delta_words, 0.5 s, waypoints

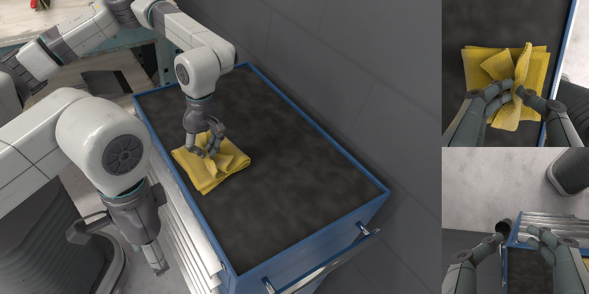R -99 472 200, 8 99 -11, -56 13 82, 38, tips 0 -28 145, 12 27 147, -12 27 147. L -24 594 524, 8 99 -12, -82 0 -57, 2, tips 0 9 144, 12 -11 146, -12 -10 146. Camera 1605, 2 74 67, 100 -3 0

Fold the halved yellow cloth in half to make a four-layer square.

R right 0 tipaway 0 open 1t500500500i500500500m500500500 L away 1 tipaway 0 open 16t500509501i500493500m500493501
